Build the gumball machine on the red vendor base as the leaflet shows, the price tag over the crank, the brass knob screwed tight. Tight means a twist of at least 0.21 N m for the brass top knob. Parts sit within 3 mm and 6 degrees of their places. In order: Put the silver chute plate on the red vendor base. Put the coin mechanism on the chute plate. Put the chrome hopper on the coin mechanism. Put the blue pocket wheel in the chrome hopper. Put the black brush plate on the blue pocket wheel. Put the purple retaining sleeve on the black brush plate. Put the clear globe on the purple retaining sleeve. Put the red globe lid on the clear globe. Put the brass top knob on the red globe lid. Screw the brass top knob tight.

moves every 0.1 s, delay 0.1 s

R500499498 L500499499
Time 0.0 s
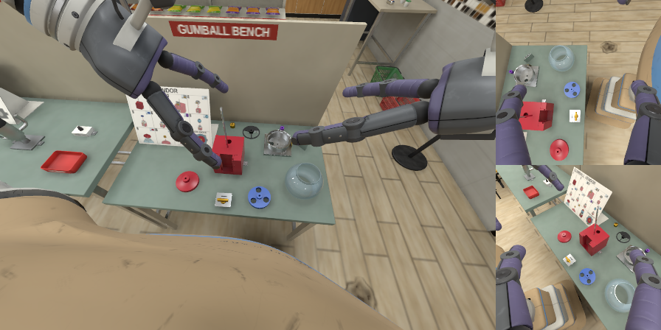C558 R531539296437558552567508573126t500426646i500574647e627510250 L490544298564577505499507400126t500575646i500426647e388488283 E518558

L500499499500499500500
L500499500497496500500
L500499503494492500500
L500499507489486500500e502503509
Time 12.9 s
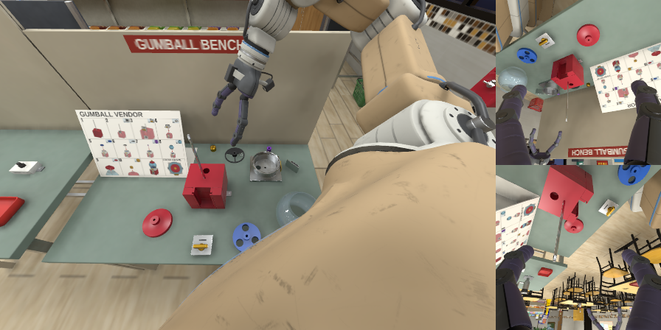C553 R488571334457587477547500412109t500437646i500562647e568523351 L403564254522587545410500544126t500575646i500426647e381522174 E456553

R539532520501496498500t500505500i500489500e532511490
R540532520501496498500t500505500i500489500
R539533520502496498500t500506500i500489500
R538532520502496498500t500507500i500489500
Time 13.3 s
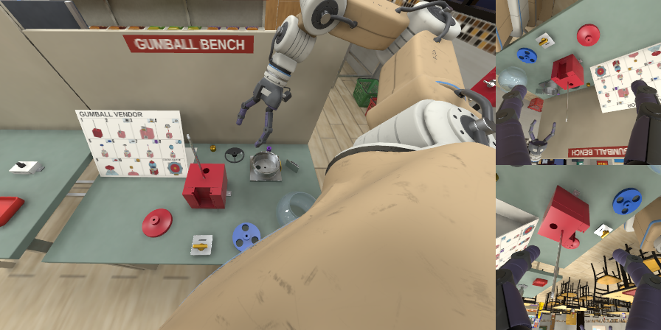C553 R504585343460588476551501414090t500444647i500550647e583529346 L403563254522587545410500544126t500575646i500426647e380522174 E456553

R538532520502496498500t500508500i500489500
R538532519502496498500t500508500i500496500
R538533520503496497500t500508500i500496500
R538533520503496497500t500508500
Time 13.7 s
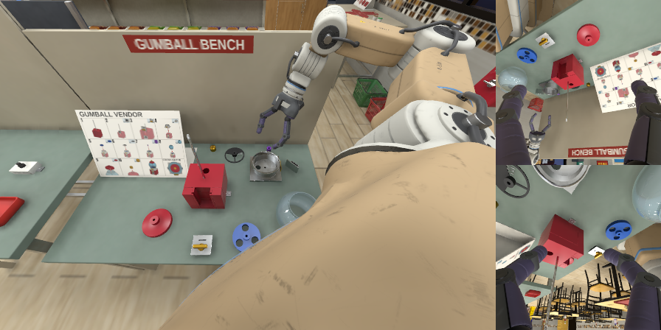C553 R521600353463590476557501418070t500454647i500540647e591535342 L403563254522587545410500544126t500575646i500426647e380522174 E456553

R537533518502496498500t500498499i500496499
R537534519502496498500t500507499i500483497
R536535519502496497500t500503499i500495499
R535535518503497497500t500513499i500487498
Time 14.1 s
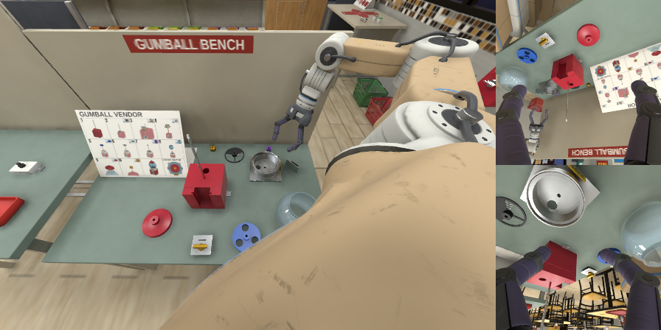C553 R537616361468591475562501421055t500459646i500531646e594538340 L403563254522587545410500544126t500575646i500426647e380522174 E456553

R534536517503496498500t500500501i500509501
R534537517502496498500
R532536516502496498500
R529535514503497498500t500498500
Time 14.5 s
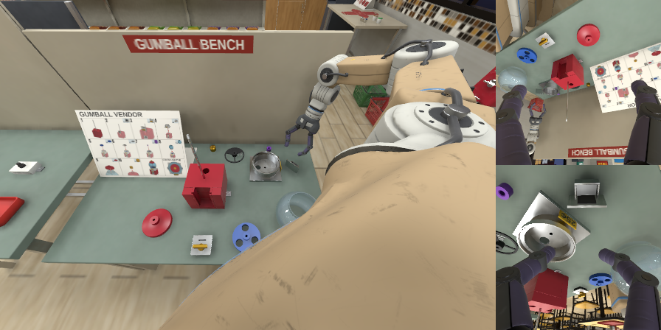C554 R552632369472593475566500425057t500462646i500535646e591540342 L403563254522587545410500544126t500575646i500426647e380522174 E456553

R525533512503497498500
R518526509502498498500
R511518506501498498500
R505508502501499499500
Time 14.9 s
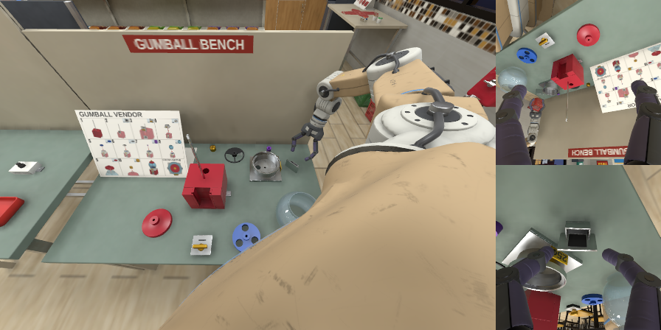C554 R562645374475594475569500428060t500461646i500538646e585546345 L403563254522587545410500544126t500575646i500426647e380522174 E456553

hold
hold
hold
hold
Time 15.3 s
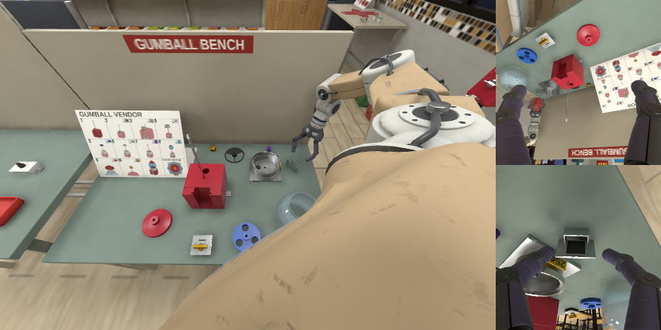C554 R563647375476594476570500428060t500461646i500538646e583547346 L403563254522587545410500544126t500575646i500426647e380522174 E456553

hold
R498498499
R497498499
hold
hold
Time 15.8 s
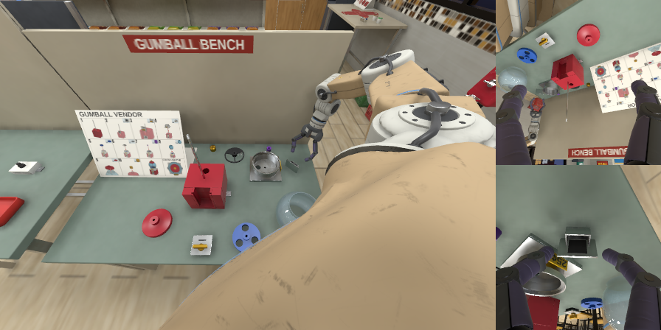C554 R562647375476594476570500428060t500461646i500538646e583547346 L403563254522587545410500544126t500575646i500426647e380522174 E456553

R500498498
hold
R499502498
R497513496
R494522493500499500500
R493524492
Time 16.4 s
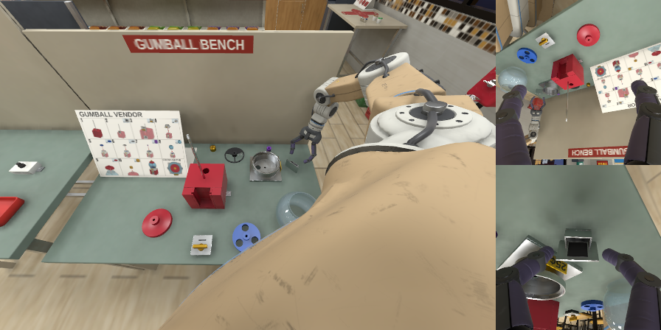C554 R561651374476594476570500429060t500461646i500538646e582548346 L403563254522587545410500544126t500575646i500426647e380522174 E456553

R494522493
R495520493
R496515494
hold
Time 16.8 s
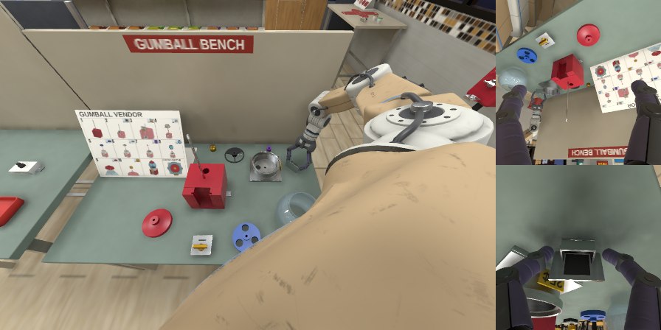C554 R559661372476594475570499429061t500461646i500538646e578554346 L403563254522587545410500544126t500575646i500426647e380522174 E456553

hold
R500498499
Rt500505500i500495501
hold
Rt500505500i500495500
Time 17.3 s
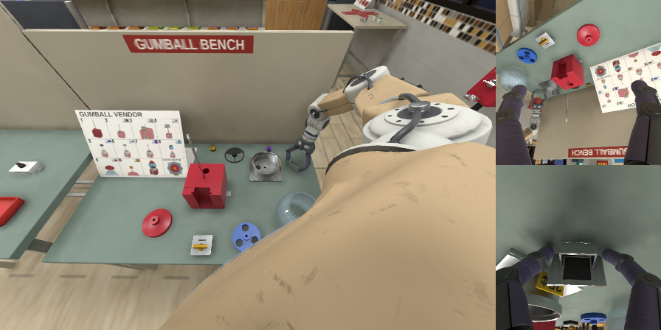C554 R558662371476594476570500429059t500462646i500537646e578556346 L403563254522587545410500544126t500575646i500426647e380522174 E456553

Rt500505500i500495500
Rt500506500i500494500
Rt500506500i500495500
Rt500506500i500495500
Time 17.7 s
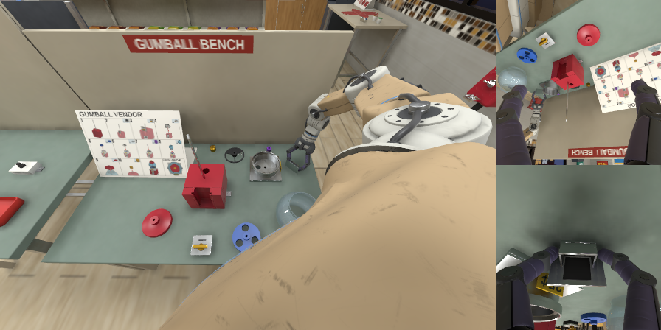C554 R558662371476594476570500429046t500469646i500531647e578556346 L403563254522587545410500544126t500575646i500426647e380522174 E456553

Rt500500499i500498500
Rt500508498i500487497
Rt500518494i500474491
Rt500527490i500463483
Ri500464484
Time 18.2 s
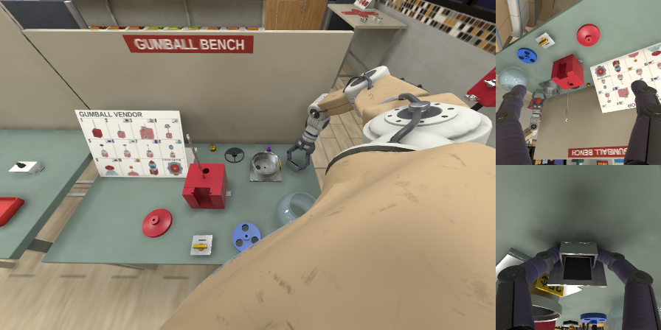C554 R558662371476594476570500429038t500472646i500527647e578556346 L403563254522587545410500544126t500575646i500426647e380522174 E456553

R500495499t500526490i500463484
R500486498
R500478498
R500476499
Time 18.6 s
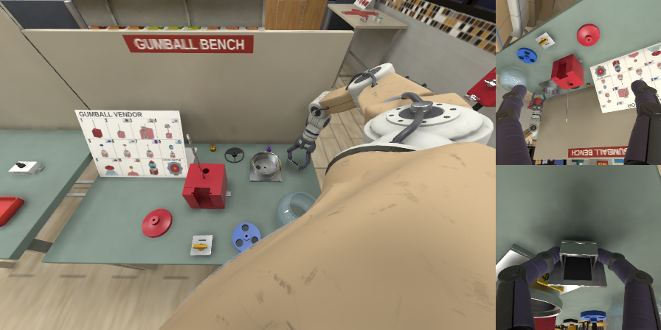C554 R558659371476594476570500429038t500473646i500527646e579554346 L403563254522587545410500544126t500575646i500426647e380522174 E456553

R500481499
R500489499
hold
hold
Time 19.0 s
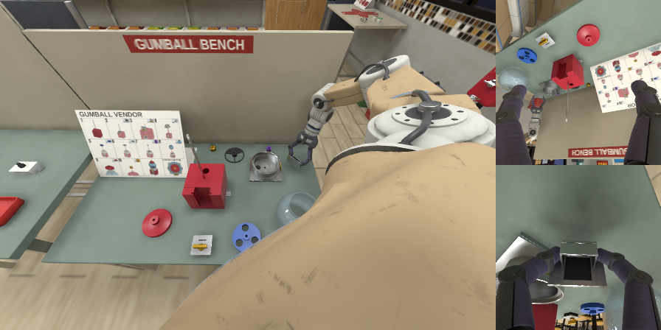C554 R558653371476594476570500429038t500473646i500527646e583550346 L403563254522587545410500544126t500575646i500426647e380522174 E456553

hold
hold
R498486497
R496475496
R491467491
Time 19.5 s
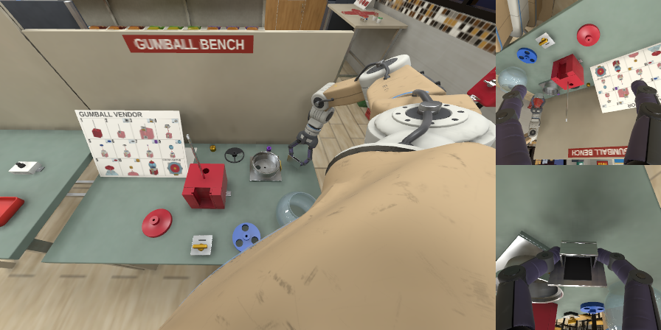C554 R558651371476594476570500429038t500473646i500527646e584548345 L403563254522587545410500544126t500575646i500426647e380522174 E456553

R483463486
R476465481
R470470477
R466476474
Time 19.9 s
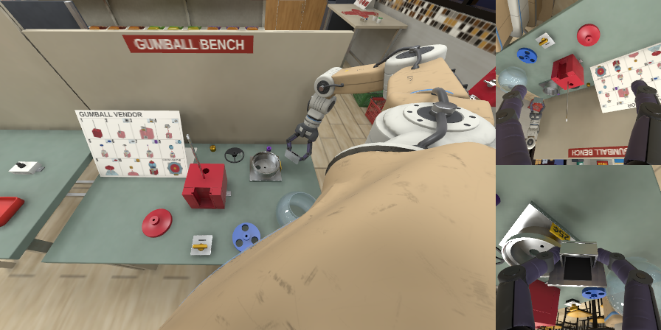C554 R551638366476594477570500429038t500473646i500527646e591542342 L403563254522587545410500544126t500575646i500426647e380522174 E456553

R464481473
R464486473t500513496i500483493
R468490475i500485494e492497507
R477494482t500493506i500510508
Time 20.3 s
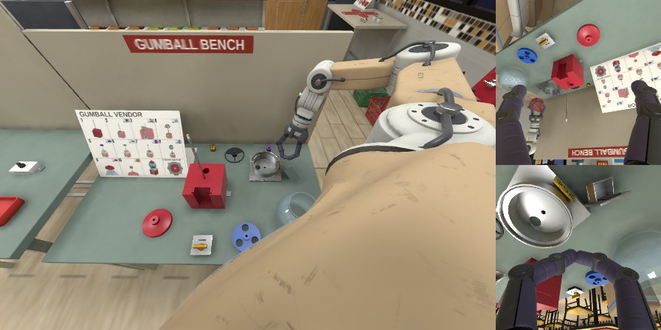C553 R537630356476594477570500429000t500491640i500502638e592541342 L403563254522587545410500544126t500575646i500426647e380522174 E456553

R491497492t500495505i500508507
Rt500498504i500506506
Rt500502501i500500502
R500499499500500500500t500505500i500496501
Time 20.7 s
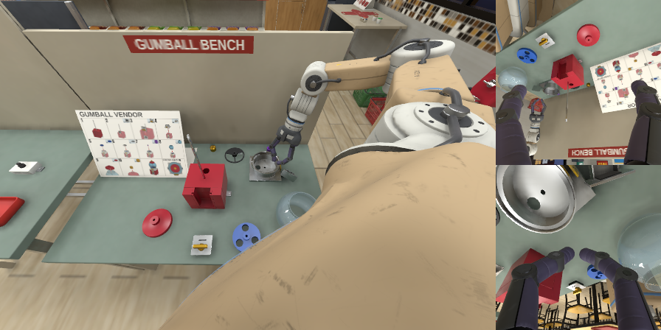C553 R531629351476594476570500429006t500487646i500510646e590540343 L403564254522587545410500544126t500575646i500426647e380522174 E456553

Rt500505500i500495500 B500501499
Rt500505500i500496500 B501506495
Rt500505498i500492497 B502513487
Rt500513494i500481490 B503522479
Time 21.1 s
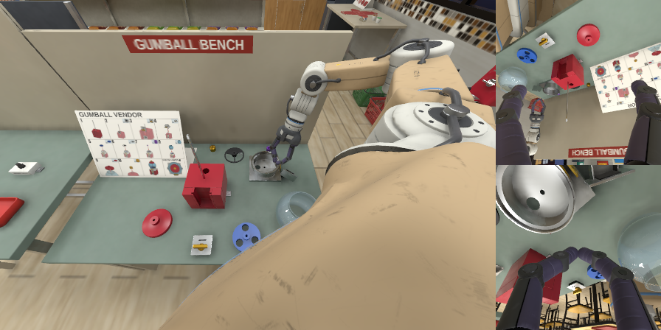C554 R530629351476594476570500429000t500492646i500507647e589540342 L403563254522587545410500544126t500575646i500426647e380522173 E456553

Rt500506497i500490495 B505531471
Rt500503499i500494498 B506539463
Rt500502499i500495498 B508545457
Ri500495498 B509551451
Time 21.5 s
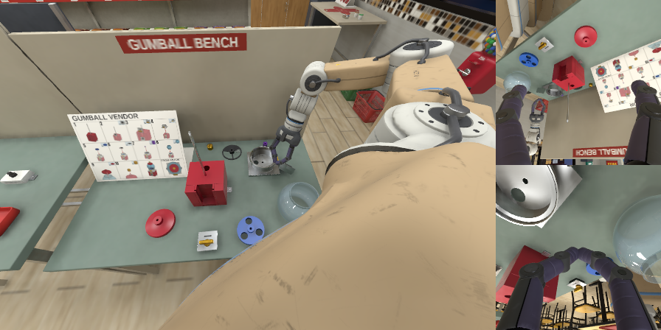C554 R530629351476594476570500429000t500493646i500505647e589540343 L403564254522587545410500544126t500575646i500426647e380522173 E456553

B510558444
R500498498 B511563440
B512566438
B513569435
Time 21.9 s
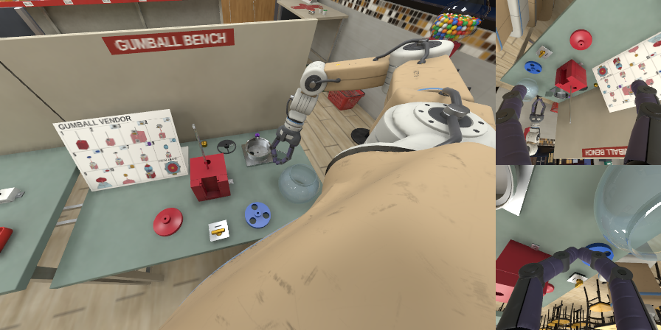C554 R530629351476594476570500429000t500493646i500506647e589540343 L403564254522587545410500544126t500575646i500426647e380522174 E456553

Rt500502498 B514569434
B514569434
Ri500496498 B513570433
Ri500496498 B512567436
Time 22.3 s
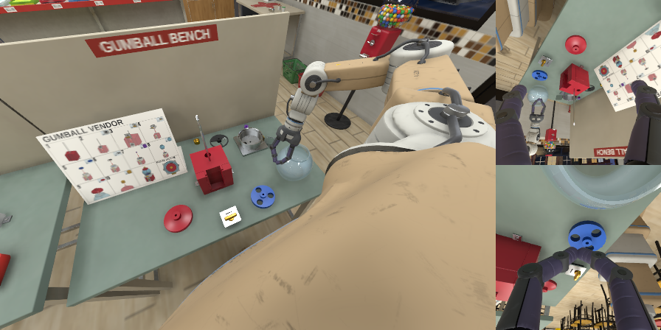C553 R530629351476594476570500429000t500492646i500505647e590540343 L403564254522587545410500545126t500575646i500426647e380522174 E456553

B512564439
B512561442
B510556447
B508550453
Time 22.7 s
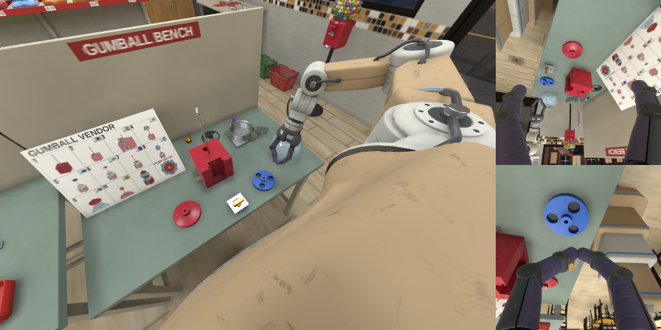C553 R531629351476594476570500429000t500492645i500505646e590540343 L403564254522587545410500544126t500575646i500426647e380522175 E456553

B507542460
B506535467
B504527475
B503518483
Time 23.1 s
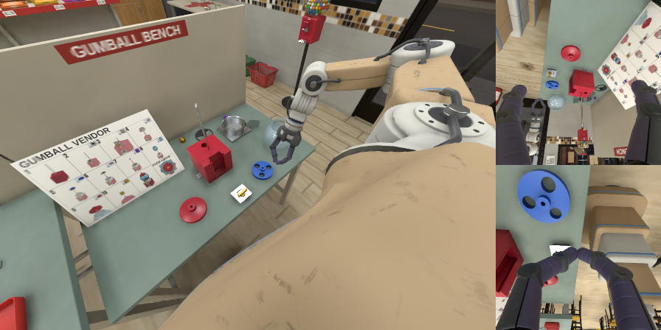C553 R531629351476594476570500429000t500492645i500505646e591540343 L403564254522586545410500544126t500575646i500426647e381522175 E456553

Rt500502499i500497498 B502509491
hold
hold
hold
